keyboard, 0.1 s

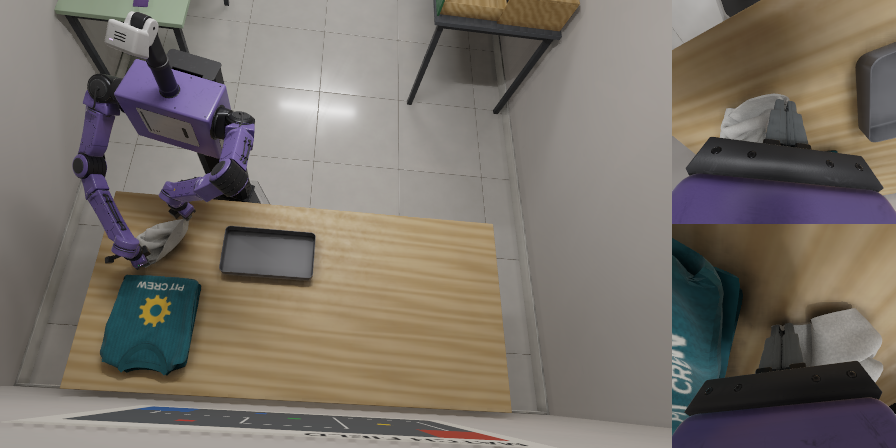R -617 1661 470, 0 100 0, -53 0 85, 6. L -450 1561 637, 0 100 0, 82 0 -57, 4. Base. Camera 2479, 9 92 37, 100 -10 0

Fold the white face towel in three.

R> a3 r12 w1 e1 x6 L> d2 r5 s2 e2 x4
